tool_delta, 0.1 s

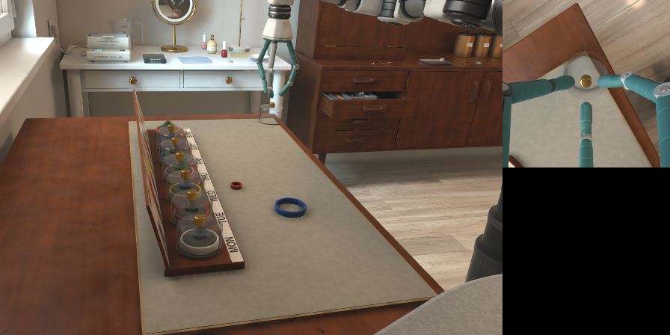R 82 342 1338, 0 100 0, 70 0 -72, 32, tips 0 -23 199, 20 11 200, -19 11 199. Base. Camera 438, 2 40 92, 100 -6 0

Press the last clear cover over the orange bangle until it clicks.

R499499527500500500496t500502500i497499500m502499500 B500500500
